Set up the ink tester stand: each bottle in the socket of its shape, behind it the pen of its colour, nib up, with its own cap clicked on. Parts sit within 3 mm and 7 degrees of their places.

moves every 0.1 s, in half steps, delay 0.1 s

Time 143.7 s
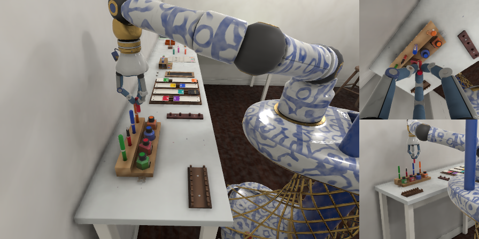C534 R468571382501600500598499522007t500490646i511507646m490506645e539524347

R477508453498512501500
R488516476
R496512493t500513493i483489489m513494492
Rt500510495i486490491m510495495
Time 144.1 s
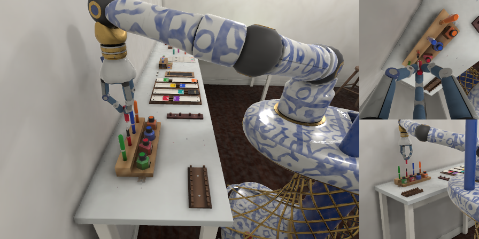C534 R463572371501600500599499513007t500490646i511507646m490506645e538525348

hold
R501500502i485490491
Rm511495494
hold
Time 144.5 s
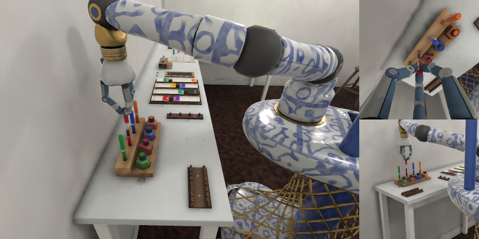C534 R463572370501600500599499513008t500490646i511507646m489506646e538526347

R500504500501500502500
R499510498503500503500
R499518498505500503500
R500524500
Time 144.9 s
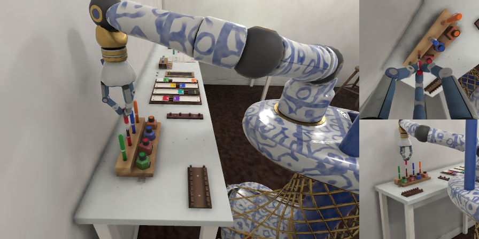C534 R463573370500600500599500513008t500490646i511507647m489506646e539526346

R500524500
R500520500
R500516500
R500514500
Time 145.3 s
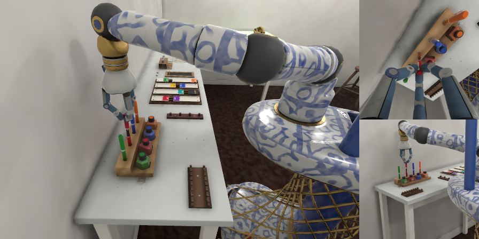C534 R463578370499600502599500513008t500490646i511507647m489506646e539528345

R502516499
R502522499
R501520502e499516496
R501514502
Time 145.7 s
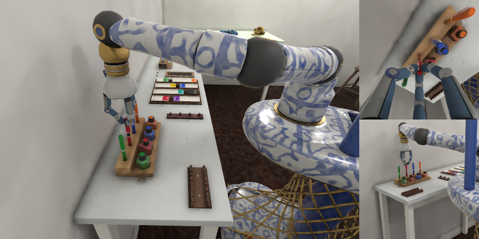C534 R463582370499600502599500513008t500490646i511507647m489506646e539530344

R501508502
R500508500
R500512500
R500516500
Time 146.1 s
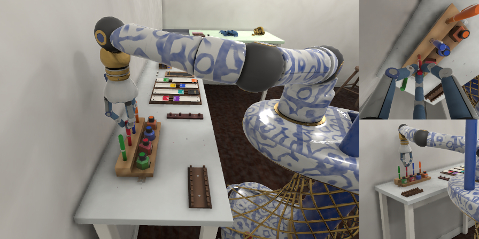C534 R463584370499600502599501513008t500490646i511507647m489506646e539532344

R500516500t499512494i484490490
R500514500t499513493i482489488m513494493
R500508500t499514492i480488487m515493492
R499498498t499515492i480487487
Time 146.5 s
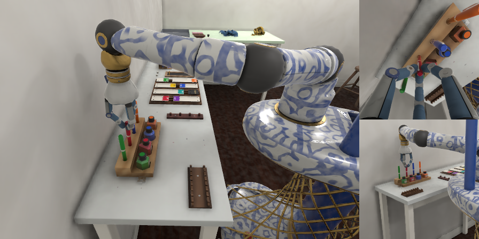C534 R463585370499600502599501513007t500490646i510507646m490506645e539532343

R500492500t499515492
R500488500t499515492i480487486m516493491
R500488500t499510495i485490491m511496495
Rt499510495
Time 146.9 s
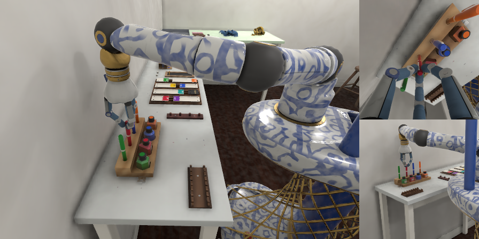C534 R463584370499600502599501513007t500490646i510508646m489507646e539531344

Rt499510495i485489490
Rt499510495
Rt499510495
R502502499t499515492i479486485m517491490
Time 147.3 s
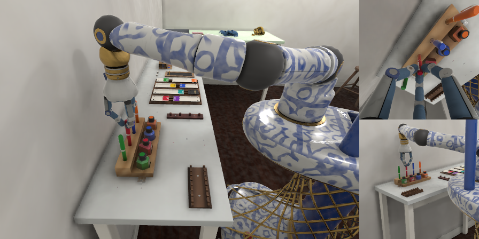C534 R462583370499600502599501513008t500490646i510508647m489507646e539531344

R502508499t499518489i475484481m521489486
R500516500t499519489
R501524502t499518489i475484480
R501522502t498518489e501520496
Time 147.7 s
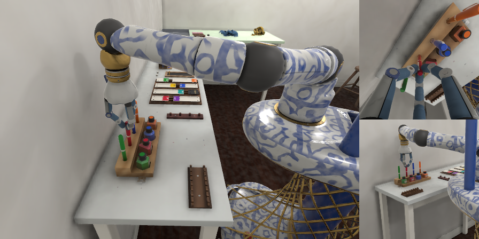C534 R462585370499600502599501513007t500490646i510508646m490507645e539532344

R500520500t498521487i472482478m523488484e497516499
R499512498t500523485i471481477m526484479e501508497
R500498500t500525483i469480473m529483476
R500490500
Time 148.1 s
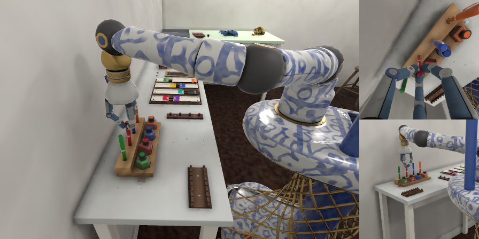C534 R463585370499600502599501513006t500491646i510508646m490506645e539533343

R500486500
R500486500t500520488i474483481m523487483
Rt500518489i477484483m521488485
hold
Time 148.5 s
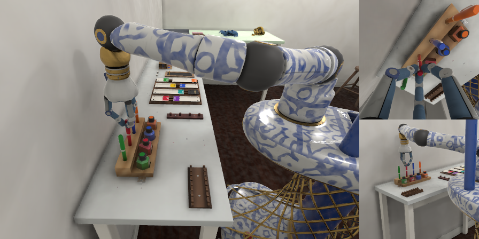C534 R463583370499600502599501513007t500491646i510508646m490506645e539531344

R500498500
hold
R500504500
R500514500
R500516500
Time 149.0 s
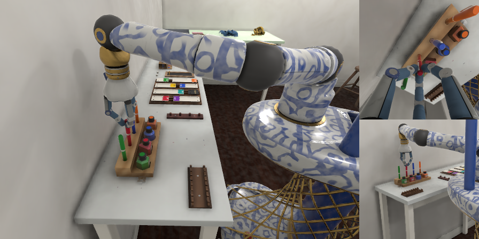C534 R463583370499600502599501513007t500490646i510508646m490506645e539531344

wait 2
Rt500515492i480487487m517490489
Rt500505498i493495497m506497497
Rt500499500i501500500m499500500
Rt500499500i501501500m499501500
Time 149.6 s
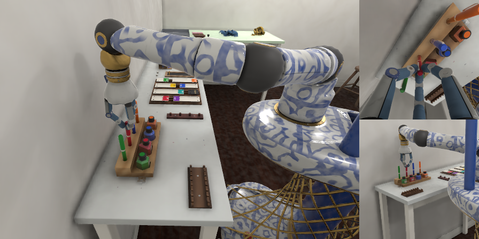C534 R463585370499600502599501513009t500489646i511508647m489507645e539532344

Rt500499499i501501499m499501499
Rt500498499i501501499m498501499
Rt500493500i505502500m495503501
Rt500485500i511505500m488506501
Rt500483500i514506500m486508501
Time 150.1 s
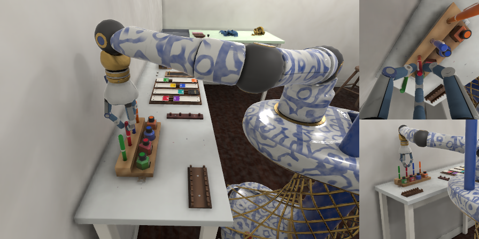C534 R463585370499600502599501513017t500484646i514510646m486509645e539532344

Rt500488500i510505500m490505501
Rt500495501
hold
hold
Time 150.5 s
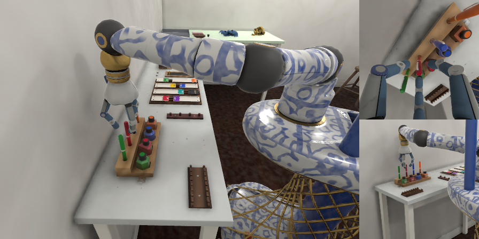C534 R463585370499600502599501513044t500470646i526515646m474515646e539532344

hold
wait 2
R500496500
R500482500
R503464501
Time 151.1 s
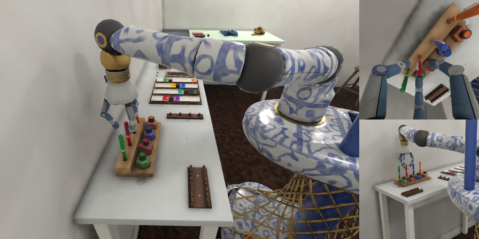C534 R462585370499600502599501513044t500470647i526515646m474515647e539532344

R511442501e504476501
R525428500e514468491
R556434499e534464468
R585450498e558472444
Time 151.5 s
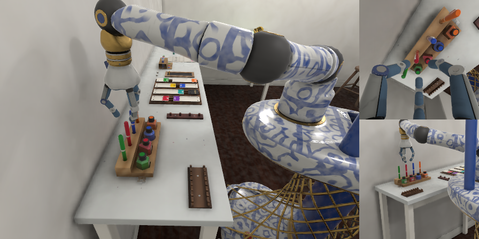C534 R466573370499600502599501513044t500470647i526515646m474515647e541527343

R602462497e568478437
R604466499e574468443
R602472499e578454454
R594476500
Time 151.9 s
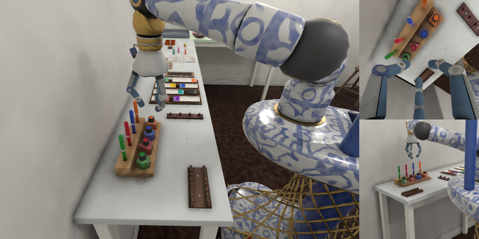C534 R486565370498600501599502513044t500470647i526515646m474515647e555521331

R571482499503500497500
R546488500
R523494499
hold
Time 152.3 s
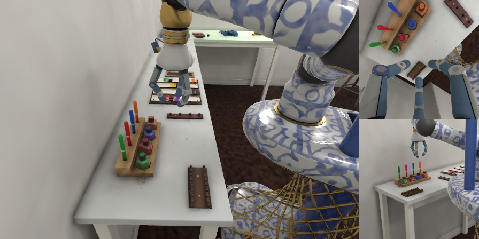C534 R500562370498600501599502513044t500470647i526515646m474515647e567515325

hold
hold
R501500502
hold
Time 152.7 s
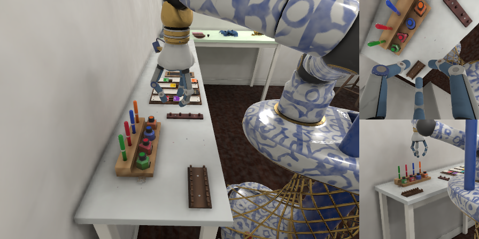C534 R500562370499600502599501513044t500470647i526515646m474515647e567515325

hold
hold
hold
hold
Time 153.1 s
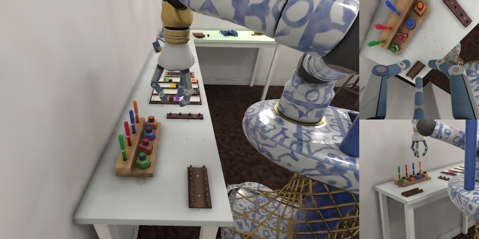C534 R500562370499600502599501513044t500470647i526515646m474515647e567515325

hold
hold
hold
hold
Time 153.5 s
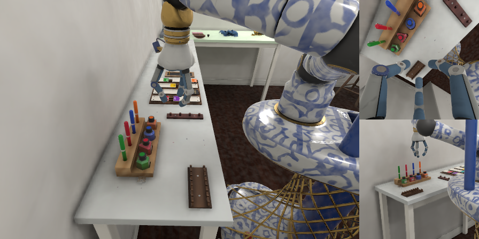C534 R500562370499600502599501513044t500470647i526515646m474515647e567515325

done
